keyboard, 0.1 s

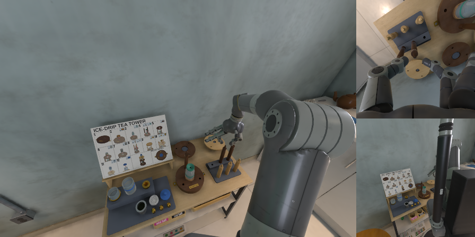R 302 574 551, -5 100 1, -98 -5 19, 35, tips 0 -30 176, 30 125 157, 0 28 178, -30 124 157. Base. Camera 811, 0 58 81, 100 0 0

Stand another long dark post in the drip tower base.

> f11 w1
